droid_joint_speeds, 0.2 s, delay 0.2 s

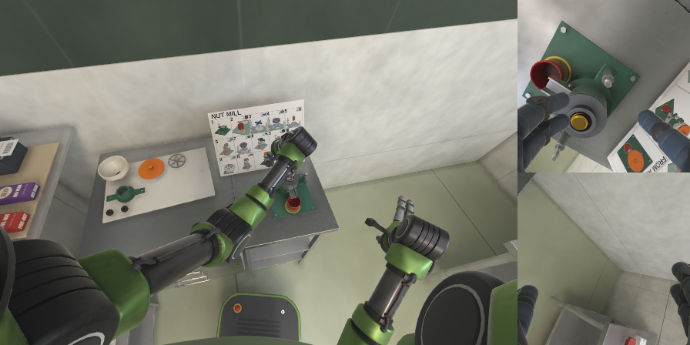R joints 29 -21 141 0 -108 0, 388 -392 246, 69 -38 -62, 55 -30 78, 126, tips 0 -75 146, 12 74 147, -12 74 147. L joints -33 32 69 -38 -91 -106, 608 -46 168, -2 -1 -100, 71 70 -2, 67, tips 0 43 146, 12 -41 147, -12 -41 146. Torso joints 825. Base. Camera 104 2 918, 54 4 -84, 7 -100 0

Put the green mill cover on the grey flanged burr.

[0.00, 0.00, 0.00, 0.00, 0.00, 0.00, 0.00, 0.000, 0.000, 0.000, 0.000, 0.000, 0.000, 0.000, 0.000, 0.000, 0.35, -0.33, 0.43, 0.00, 0.00, -0.18, 0.46, 0.000, 0.000, 0.000, 0.000, 0.000, 0.000, 0.000, 0.000, 0.000, 0.000, 0.000, 0.000, 0.00]
